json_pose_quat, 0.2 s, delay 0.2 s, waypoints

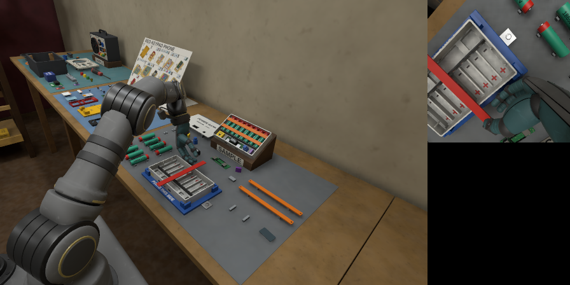R 475 151 50, 0 -91 -42, 0 42 -91, 22, tips 13 23 105, 18 57 105, 4 57 106. Base. Camera 52 -359 508, 60 61 -52, 73 -68 6
{"arm": {"position": [0.475, 0.151, 0.050], "rotation": [0.001, -0.003, 0.841, -0.540], "gripper": 0.022, "thumb": [0.013, 0.023, 0.105], "index": [0.018, 0.057, 0.105], "middle": [0.004, 0.057, 0.106]}, "base": [0.000, 0.000, 0.000]}

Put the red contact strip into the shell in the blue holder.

{"arm": {"position": [0.474, 0.132, 0.040], "rotation": [0.000, -0.002, 0.842, -0.539], "thumb": [0.013, 0.022, 0.105], "middle": [0.004, 0.057, 0.105]}}
